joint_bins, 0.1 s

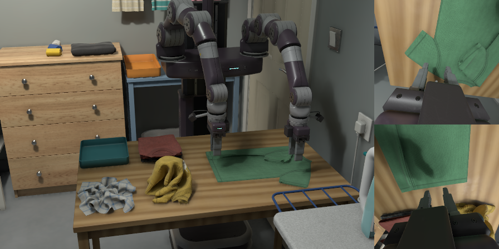R joints -13 48 38 65 0 29 -76, 486 -89 81, -1 0 -100, 100 -1 -1, 32. L joints 0 73 6 60 0 41 -90, 577 189 81, -1 0 -100, -100 0 1, 42. Torso joints 818. Base. Camera 1914 -449 792, -91 16 -38, 18 98 -1

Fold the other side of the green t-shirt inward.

128 127 128 129 128 127 128 87 128 127 129 129 128 127 128 114 128 140 128 128
